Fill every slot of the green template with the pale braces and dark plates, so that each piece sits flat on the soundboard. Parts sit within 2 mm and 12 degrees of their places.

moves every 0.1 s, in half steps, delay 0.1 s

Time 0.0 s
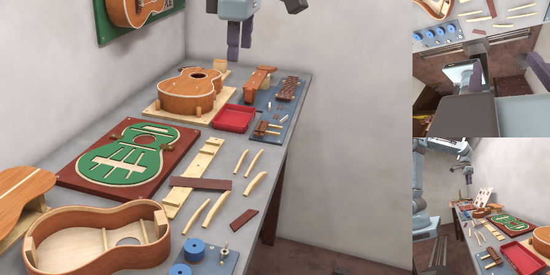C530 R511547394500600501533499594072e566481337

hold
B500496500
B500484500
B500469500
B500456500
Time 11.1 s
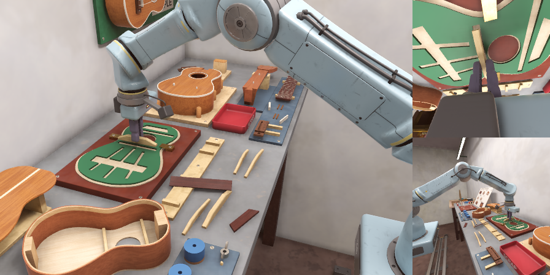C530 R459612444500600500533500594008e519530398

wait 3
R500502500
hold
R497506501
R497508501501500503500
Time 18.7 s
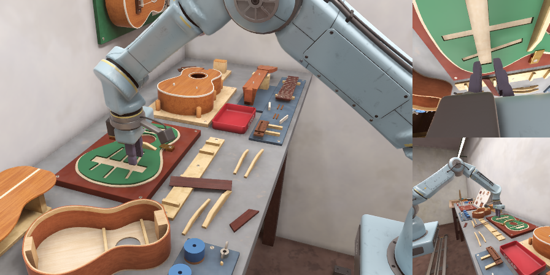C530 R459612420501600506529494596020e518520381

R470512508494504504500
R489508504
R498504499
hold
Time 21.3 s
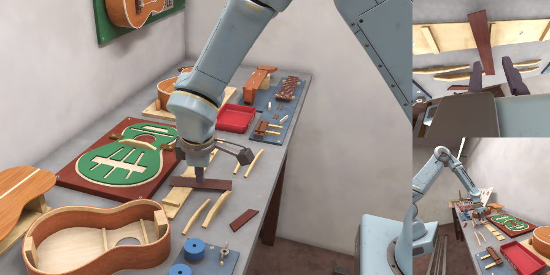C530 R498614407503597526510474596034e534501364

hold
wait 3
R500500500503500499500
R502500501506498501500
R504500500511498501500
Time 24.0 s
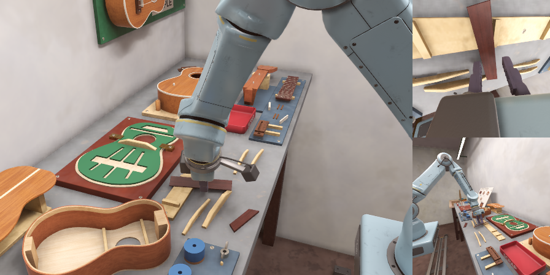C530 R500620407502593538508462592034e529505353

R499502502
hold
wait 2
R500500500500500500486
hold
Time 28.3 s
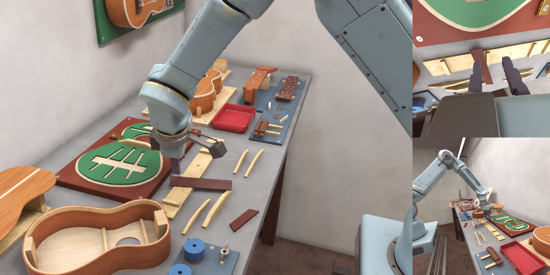C530 R488612411503596529514471595034e530504363

R547516485512492499500
R522514495
R507510499
hold
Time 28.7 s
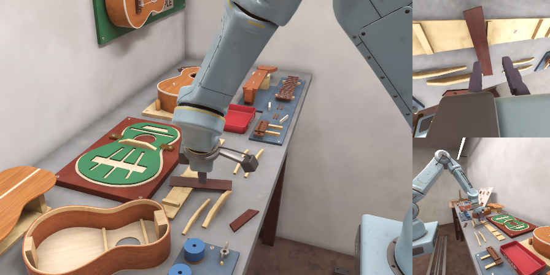C530 R499615407502593537508463592034e532502355

hold
hold
R500500500
hold
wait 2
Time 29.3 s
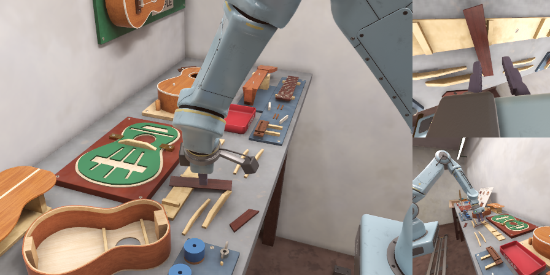C530 R499616408502593537508463592034e531503355

R499504497503500499500
R499508497504500500500
R499514497505500498500
R500516500505502498500
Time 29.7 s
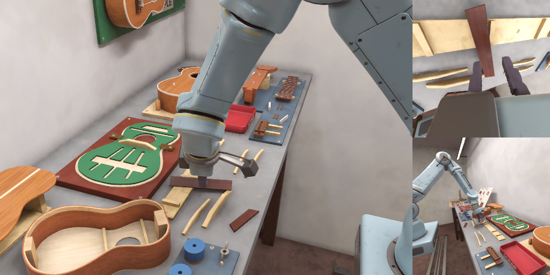C530 R499617407502592539508461592034e530504353

R501518503
R502518505503500499500
R500512504
R499508502
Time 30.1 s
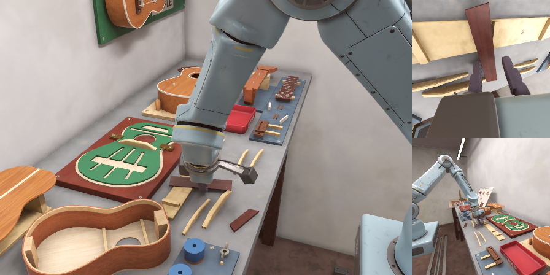C530 R499621408503591542508458591034e527507351

hold
hold
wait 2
R500500500500500500487
hold
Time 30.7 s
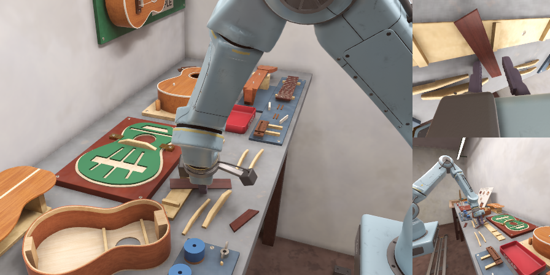C530 R499621408503591542508458590034e526508351

hold
hold
hold
hold
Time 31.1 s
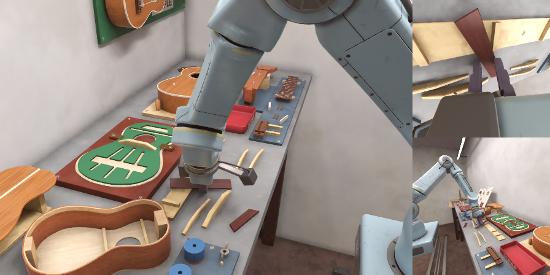C530 R499621408503591542508458590022e526508350

hold
hold
R500502500500500500512
hold
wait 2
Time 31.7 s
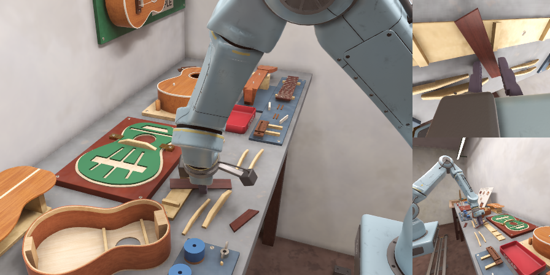C530 R499622408503591542508458590033e526508350

R500500500499498502500
R500498500496492503500
R500498500495484506500
R500502500493478510500
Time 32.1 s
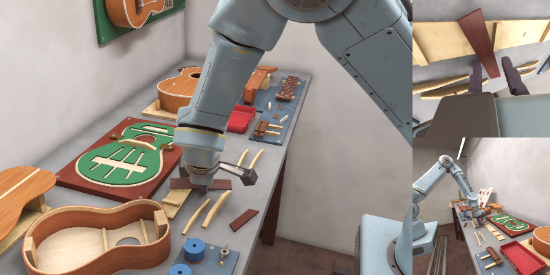C530 R499621408501591541506459591034e526508352

R500502500490478511500
R501500503491480509500
R499500502494482508500
R500502500496488505500
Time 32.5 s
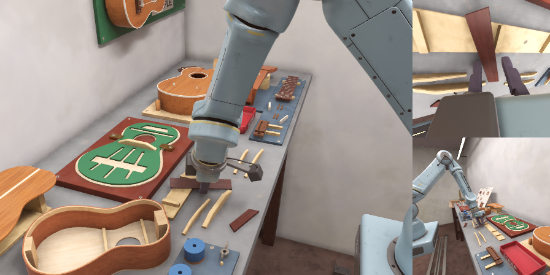C530 R499621408488593535495464593034e531503360

R500500500496494503500
hold
hold
hold
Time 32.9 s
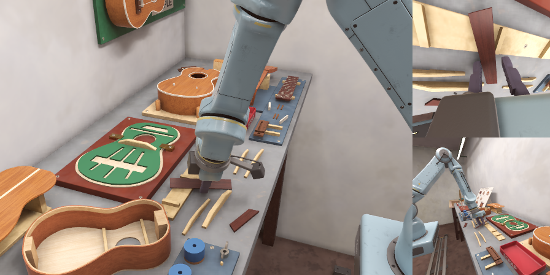C530 R499621408484593532490466594034e532502364

hold
hold
R500500500500500500487
hold
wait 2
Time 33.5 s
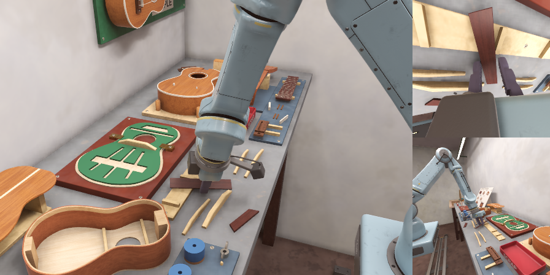C530 R499621408484593532490466594024e532502364

R500500500500500500495
hold
hold
R497492501
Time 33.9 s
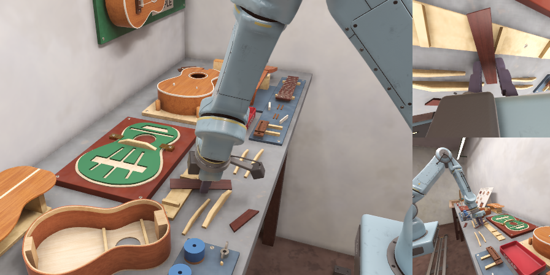C530 R499621408484593532490466594024e532502364

R492480503498502499500
R472464508495508497500
R456456512491514496500
R466468510
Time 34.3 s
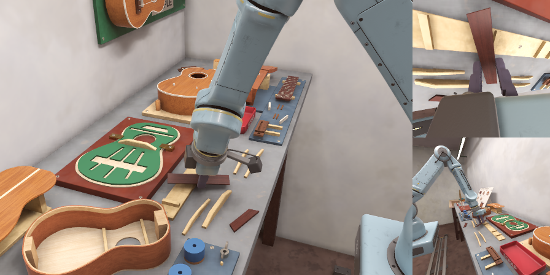C530 R496617409486594531492468594024e535500366

hold
hold
hold
R455498514490514497500e482518524
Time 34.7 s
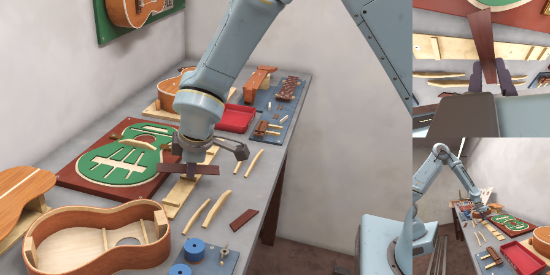C530 R492613410488595529495471595024e537499368

R409494527480526495500e461540550
R387498532475530492500
R395500529476530495500
R398504528477530498500
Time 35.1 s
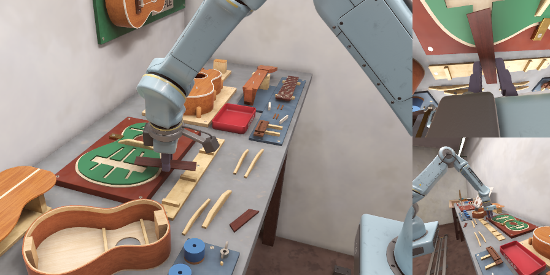C530 R477612415496598519510482598024e530506377

R402508528479528499500
R418510523482522500500
R441514516488516501500
R467514509493510501500
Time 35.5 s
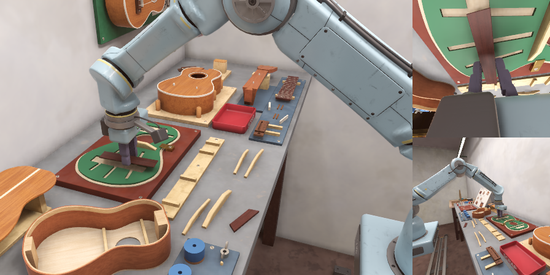C530 R456613421500600503529497596024e519522387

R487510505
R497504501
hold
hold
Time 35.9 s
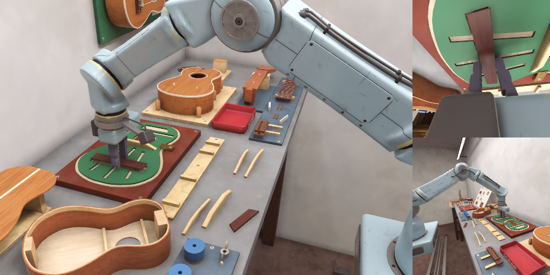C530 R452615422500600500533500594024e516528389

hold
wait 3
R500500500498500504500
R500502500497498505500
R500502500497498505500
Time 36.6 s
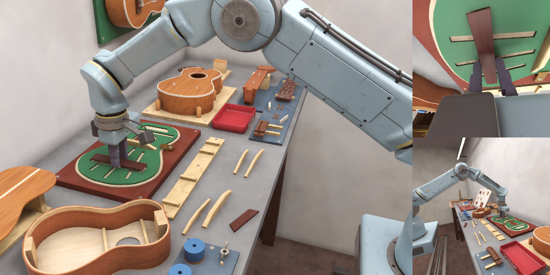C530 R452616422499600500533501594024e516527389

R500504500
hold
hold
R500502500
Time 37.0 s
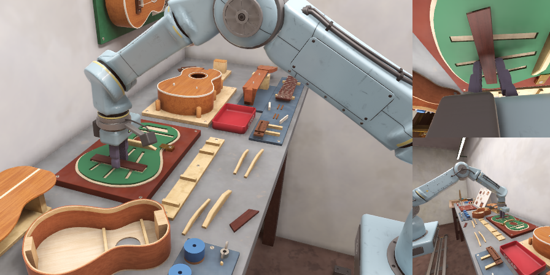C530 R452616422496600498532503595024e517527390

hold
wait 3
R498502499503500499500
R498502499505500498500
hold
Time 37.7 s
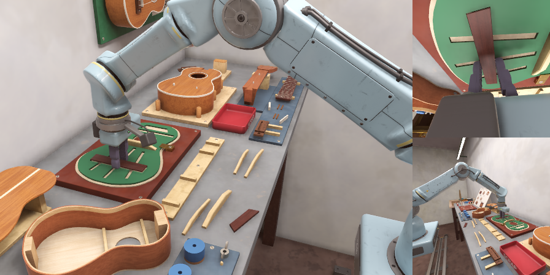C530 R451616422497600500532501595024e517527390

hold
hold
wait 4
R500500500500500500510
R500500500500500500508
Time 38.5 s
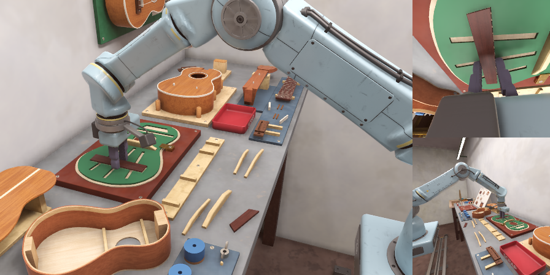C530 R451617422497600501532500595024e516527389

hold
hold
hold
hold
R500496500
